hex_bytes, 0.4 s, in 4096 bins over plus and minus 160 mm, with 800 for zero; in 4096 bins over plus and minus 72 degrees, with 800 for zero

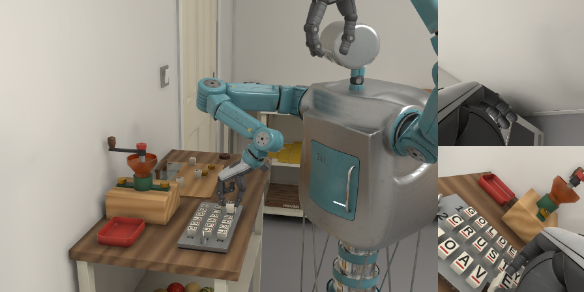R 38 553 1199, 0 100 0, -98 0 19, 9, tips 15 29 124, 15 63 125, 7 44 63. L 194 65 778, 0 100 0, 88 0 47, 45, tips 15 -17 124, 21 -77 125, 4 -77 125. Base. Camera 1471, 0 30 95, 100 -1 0

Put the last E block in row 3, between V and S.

8037FD87980080180DFFF80080080080080080080080080080080080080080080088B800800800800800800800800800800800800
